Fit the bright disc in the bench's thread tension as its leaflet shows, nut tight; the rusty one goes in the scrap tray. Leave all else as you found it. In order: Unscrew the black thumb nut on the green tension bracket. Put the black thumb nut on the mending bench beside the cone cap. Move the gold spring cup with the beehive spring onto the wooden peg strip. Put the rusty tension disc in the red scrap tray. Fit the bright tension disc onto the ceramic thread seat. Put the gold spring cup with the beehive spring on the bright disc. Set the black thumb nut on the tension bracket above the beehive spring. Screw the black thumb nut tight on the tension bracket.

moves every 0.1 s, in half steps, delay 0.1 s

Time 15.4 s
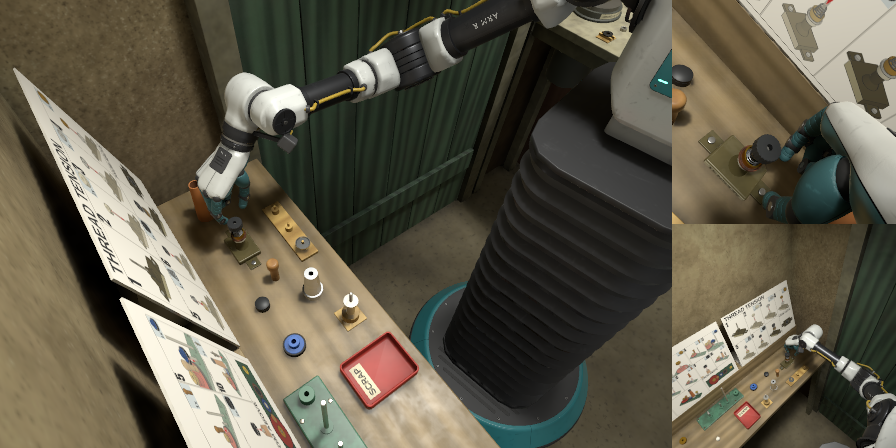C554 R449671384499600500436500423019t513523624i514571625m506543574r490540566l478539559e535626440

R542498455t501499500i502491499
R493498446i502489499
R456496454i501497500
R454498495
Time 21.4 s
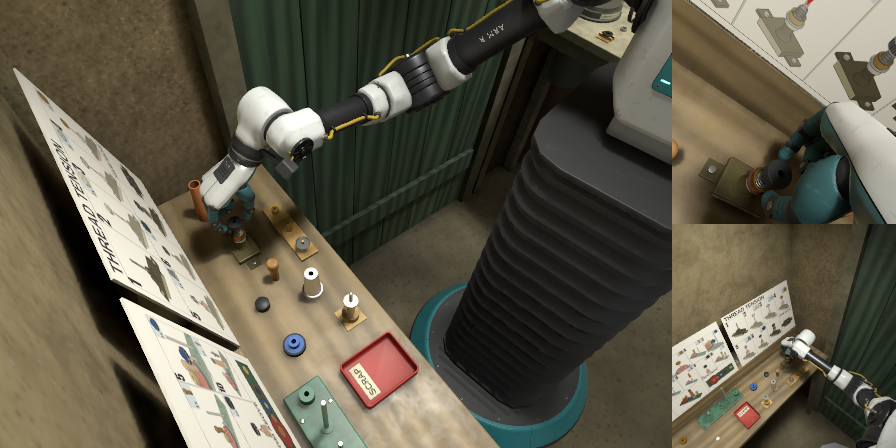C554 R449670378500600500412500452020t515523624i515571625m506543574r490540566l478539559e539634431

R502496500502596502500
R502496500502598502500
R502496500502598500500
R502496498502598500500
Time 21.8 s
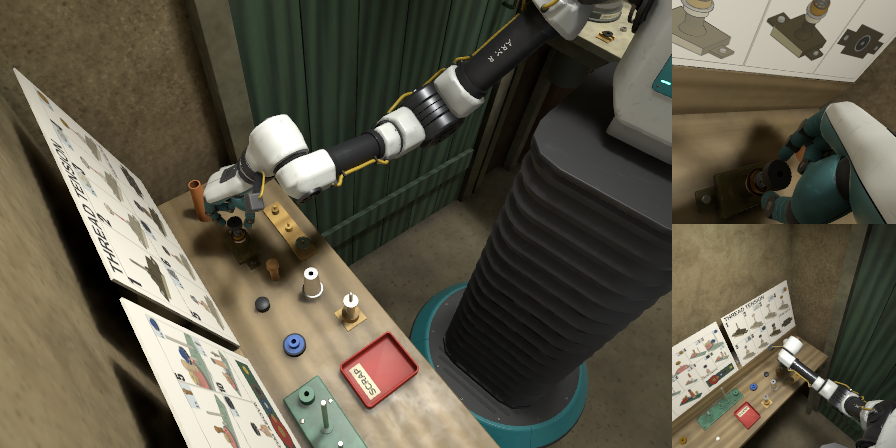C554 R449670378500600499402500521020t515523624i515571625m506543574r490540566l478539559e542639413

R502496498502596500500
R502496500502594500500
R504496501502588500500
R504496499502580500500
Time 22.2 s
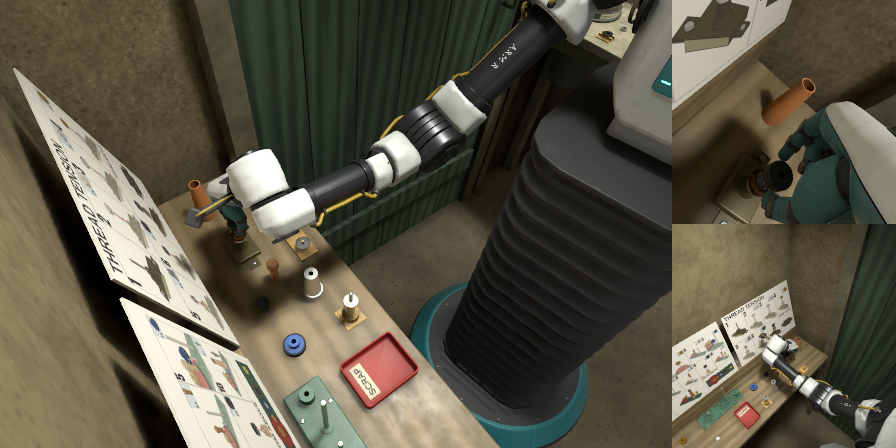C554 R449670378500600499440501580020t515523624i515571625m506543574r490540566l478539559e537632393

R504494499502554500500
R504494501502524500500
hold
hold
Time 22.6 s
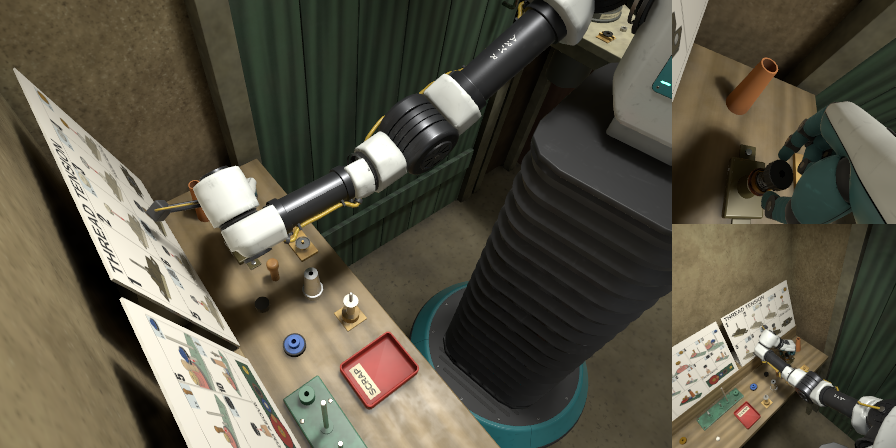C554 R449670378500600501477499597020t515523624i515571625m506543574r490540566l478539559e530621383

hold
hold
Rt501504500i500495500
hold
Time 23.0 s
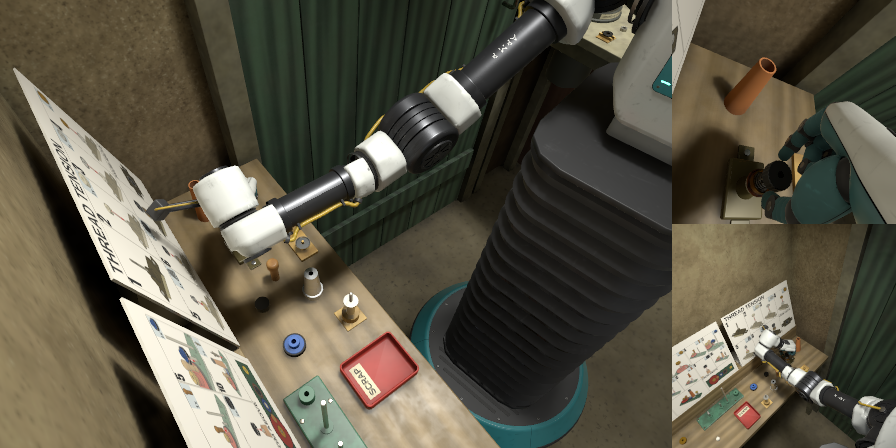C554 R449670378500600501477499597020t515523624i515571625m506543574r490540566l478539559e530621383

Rt500504500i499495500
Rt500503500i500495500
Rt500499500i500495500
R504496499t500501500i500497499
Rt501506499i501494498m500500498r500500499l501500499
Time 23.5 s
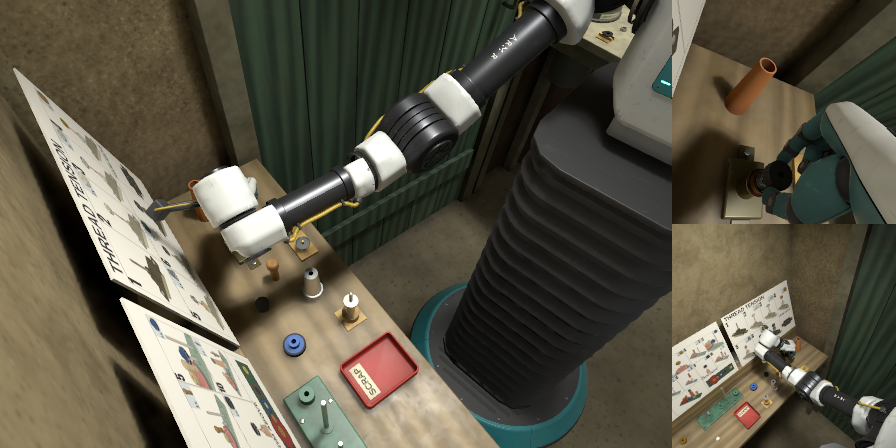C554 R449670378500600501477499597014t515526624i515565626m506543574r490540566l478539559e530621383

Rt501512497i502490497m500500497r500500497l501500497
R504496499500490500500i502489497m500500497
R502496500498462500500t500511497i501488497m500500497r500500497l501500497
R502494500498434500500m500500497r500500497l501500498
R502494502500416500500t501510498m500500497l500500498
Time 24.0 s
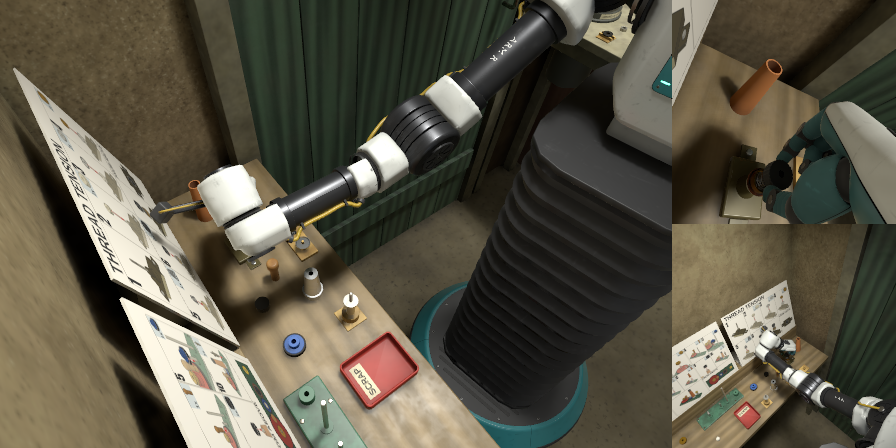C554 R449670378500600500459500591012t515528624i515565625m506544570r490540562l479539556e535629390

R502496502500406500500m500500497r500500497l500500498
R504496499500402500500
R504496499500398500500i502489497m500500497r500501497l500501498
R504496499498398500500
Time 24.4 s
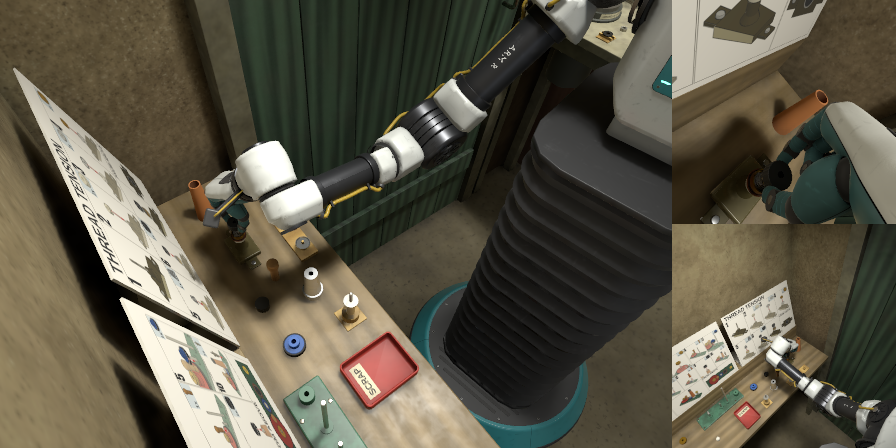C554 R449670378501600501410500543012t516528624i515565626m507544567r490540559l479539554e542638408

R504496499498398500500m500500497r500501498l500501498
R504496499498398500500
R504496499498398500500
R502496500498404498500t500510497m500501499r499501499l500501499
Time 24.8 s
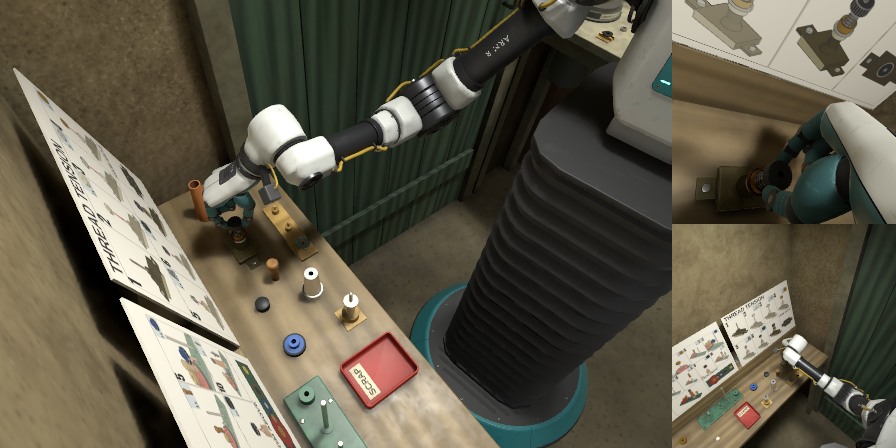C554 R449670378500600501403500477012t516528624i515565626m507544564r490541557l479541552e541637424

R502496502498410498500
R502496502498414498500
R500496502500416498500
R500496502500416498500
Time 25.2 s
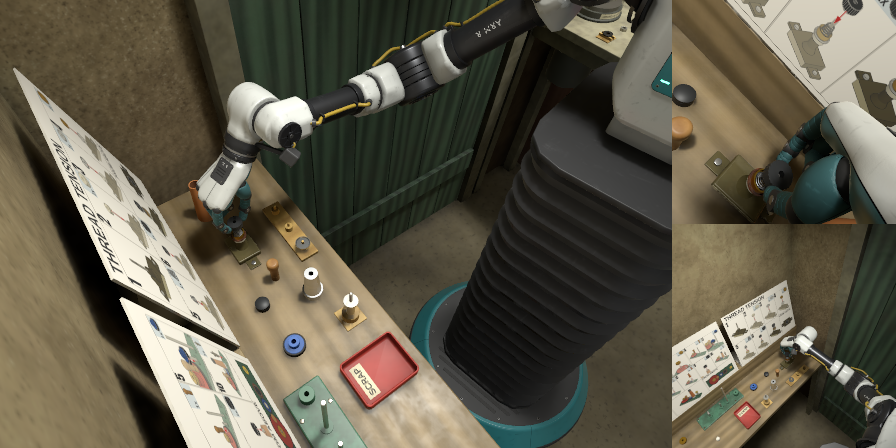C554 R449670378500600501446501416012t515528624i515565626m507545563r490542556l478542551e532626432

R500496502500422498500
R502496502500430498500
R502496502500434498500
R502494502500444500500
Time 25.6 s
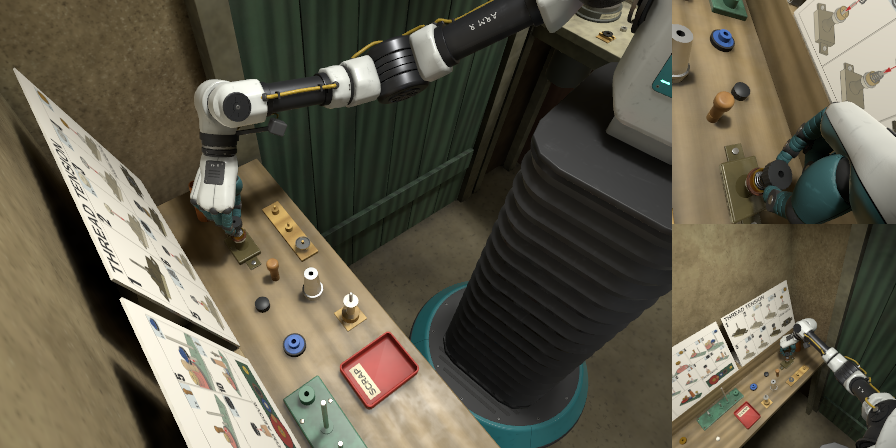C554 R449670378500600501499501400012t515528624i515565626m507545563r490542556l478542551e522618419

R504492501500454500500
R504492501500472498500
R504492501502488498500
hold
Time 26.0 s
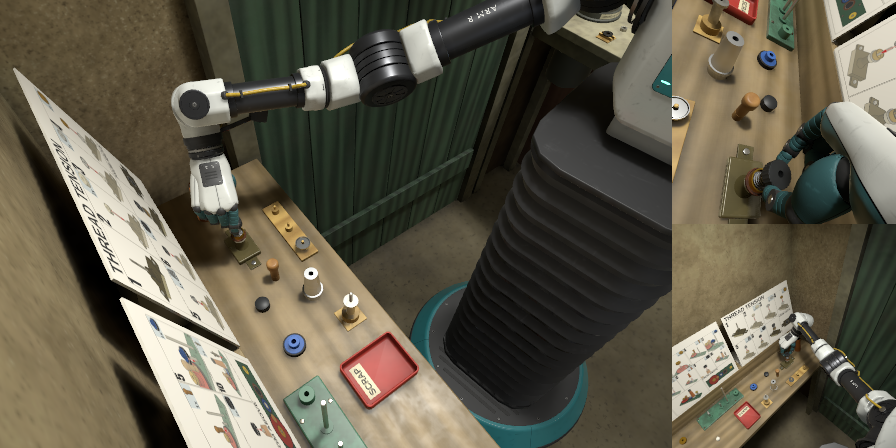C554 R449670378500600499527499404012t516528624i516565626m507545563r490542556l478542551e516609409

hold
R506486501
R508478500
R508468500
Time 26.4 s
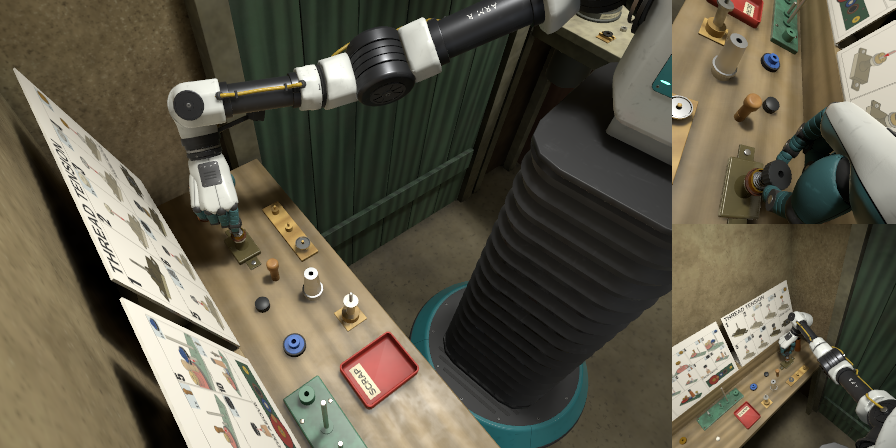C554 R449669378500600500528500404012t515528624i515565626m507545563r490542556l478542551e517610410

R508462498500504500500
R507462482500516500500
R507472466500528500500
R507482456500534500500
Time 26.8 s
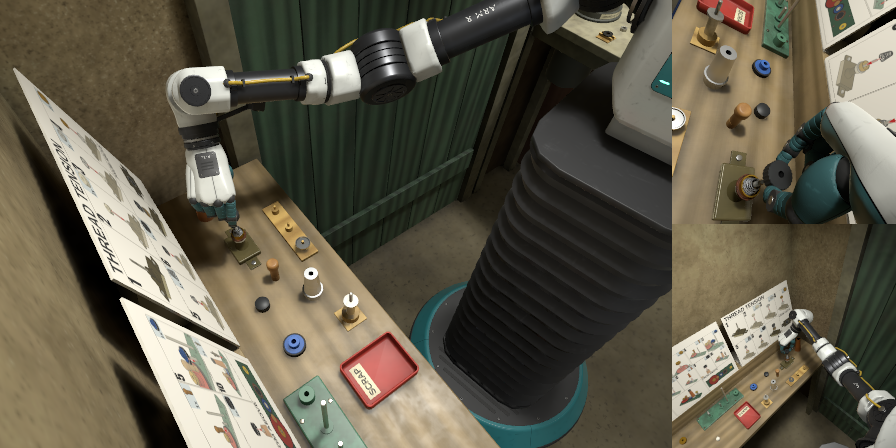C554 R449663377500600501522501403012t515528624i515565626m507545563r490542556l478542551e518612414

R507492454500536500500
R507498456498536500500
R506502458498536500500
R507508462498536500500
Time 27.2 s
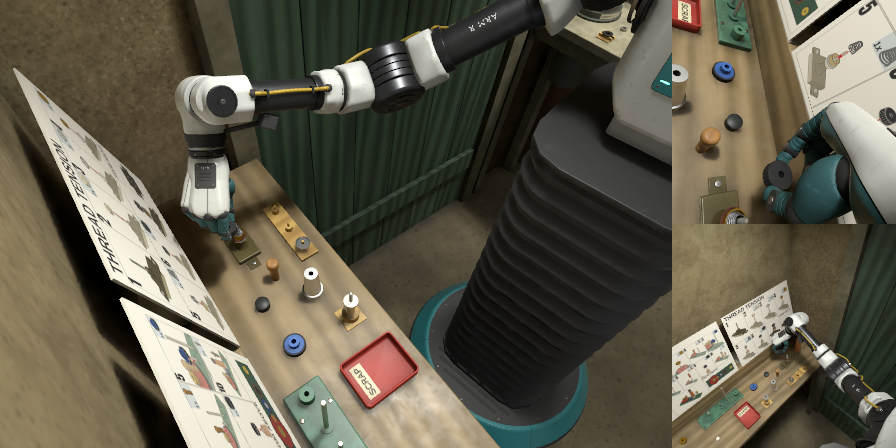C554 R450661367500600500497500400012t515528624i515565626m507545563r490542556l478542551e523619416

R505514466500536500500
R506522470500536500500
R505526476500536502500
R504532481500536502500
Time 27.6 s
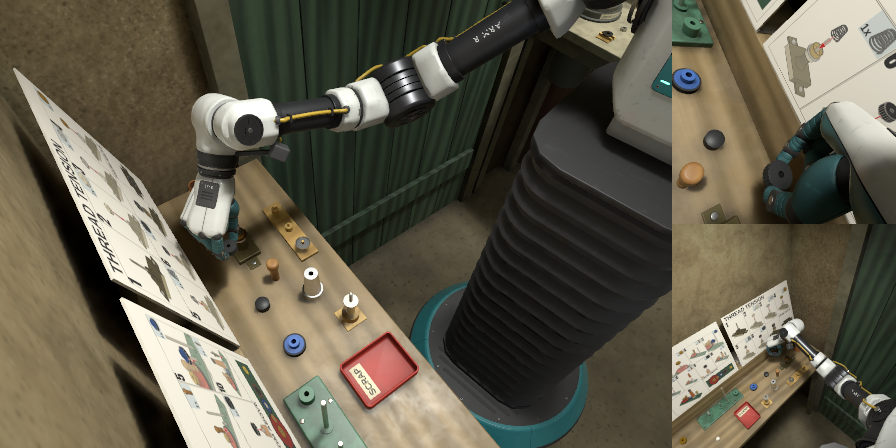C554 R450666359501600500467500406012t515528624i515565626m507545563r490542556l478542551e529627413

R503536485500536502500
R504540489500536500500
R505540493500534500500
R505546495500532502500
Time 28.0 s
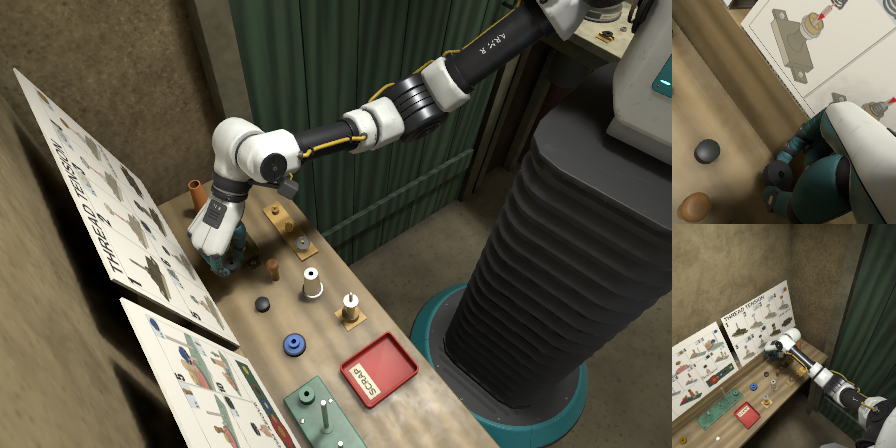C554 R451674356501600500443500418012t515528624i515565626m507545563r490542556l478542551e535633410

R504548497500528502500
R504544499500518502500
R502534500
R502522500t502510498r500501499
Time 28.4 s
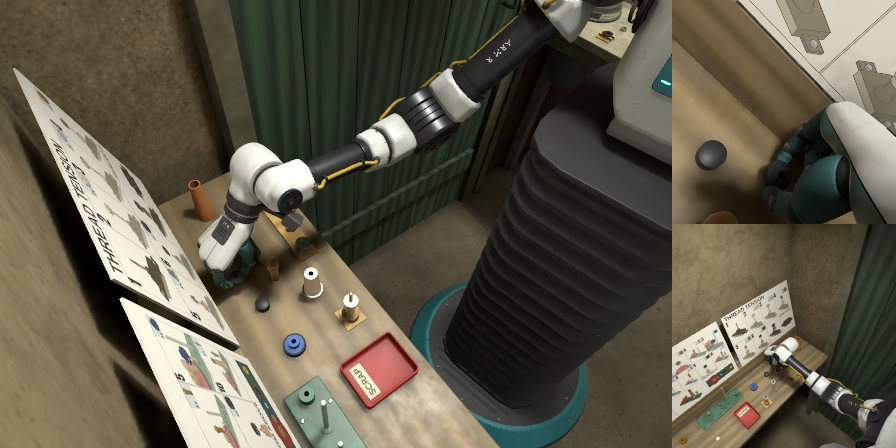C554 R451684355500600500430500429012t515528624i515565626m507545563r490542556l478542551e539636408

R502514500
R502510500
R504506499
hold
